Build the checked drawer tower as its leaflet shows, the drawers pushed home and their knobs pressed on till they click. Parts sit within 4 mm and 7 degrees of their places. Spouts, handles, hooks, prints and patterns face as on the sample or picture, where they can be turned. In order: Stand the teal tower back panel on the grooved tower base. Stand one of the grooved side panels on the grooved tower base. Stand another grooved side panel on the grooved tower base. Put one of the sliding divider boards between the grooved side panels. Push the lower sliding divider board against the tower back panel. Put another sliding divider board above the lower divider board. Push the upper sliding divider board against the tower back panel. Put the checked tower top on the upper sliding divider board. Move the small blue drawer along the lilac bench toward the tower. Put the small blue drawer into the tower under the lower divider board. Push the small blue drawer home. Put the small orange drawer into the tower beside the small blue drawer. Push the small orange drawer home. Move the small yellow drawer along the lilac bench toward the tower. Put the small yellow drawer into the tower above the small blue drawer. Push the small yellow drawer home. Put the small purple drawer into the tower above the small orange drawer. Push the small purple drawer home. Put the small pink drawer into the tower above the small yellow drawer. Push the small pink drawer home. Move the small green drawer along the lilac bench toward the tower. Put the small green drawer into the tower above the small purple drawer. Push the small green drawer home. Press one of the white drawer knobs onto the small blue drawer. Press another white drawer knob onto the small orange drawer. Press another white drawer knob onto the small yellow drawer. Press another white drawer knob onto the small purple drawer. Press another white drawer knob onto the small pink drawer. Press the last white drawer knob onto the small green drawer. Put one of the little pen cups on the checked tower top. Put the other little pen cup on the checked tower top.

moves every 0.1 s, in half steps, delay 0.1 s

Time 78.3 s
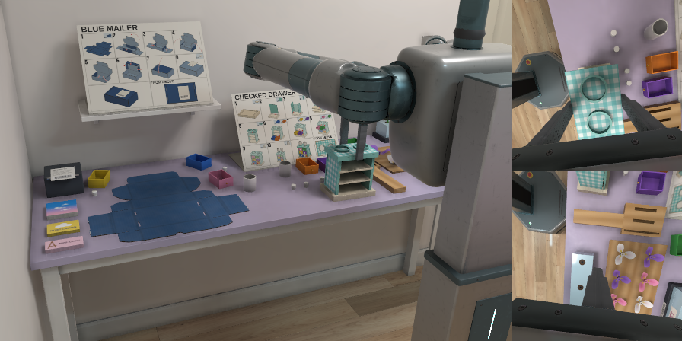C522 R653633686500600500470500595000e730572651 L582648650500600499470501595100e506565617

R498500500
hold
hold
hold
L496512499
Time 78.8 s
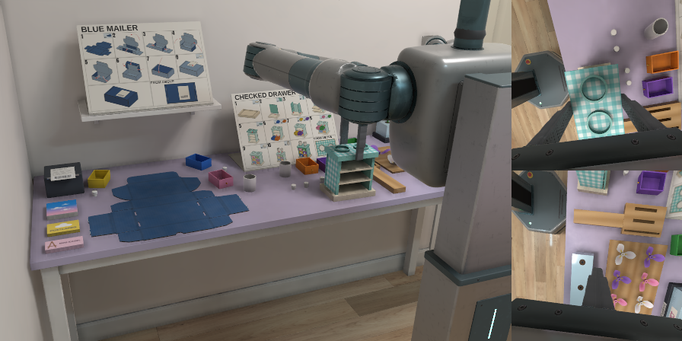C522 R653633686500600500470500595000e730573651 L582648650501600499470501595100e505565617

L496502499500500502518
L496498499
hold
hold
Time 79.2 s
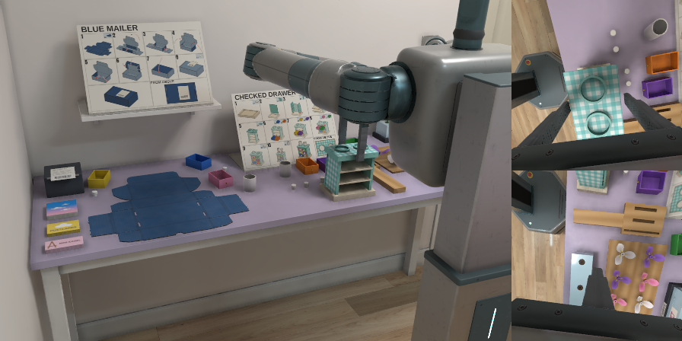C522 R653633687500600500470500595000e730573651 L582649651500600499470501595118e505565617

L499492496
L499484496
L498470498
L492454500
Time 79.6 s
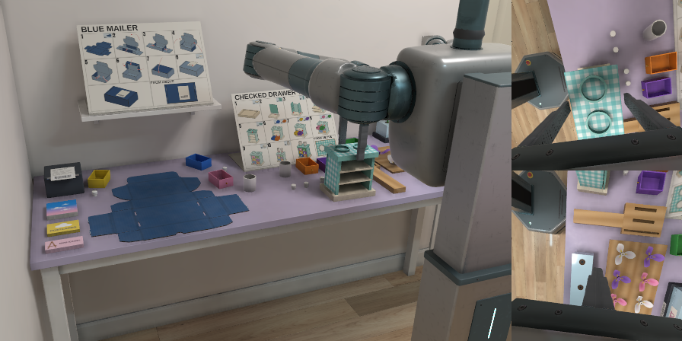C522 R654633686500600500470500595000e731572651 L582647650500600500470500595118e505564617

L480444501
L449452503500502502500
L417466506501506506460
L386484513502510510460e444480461
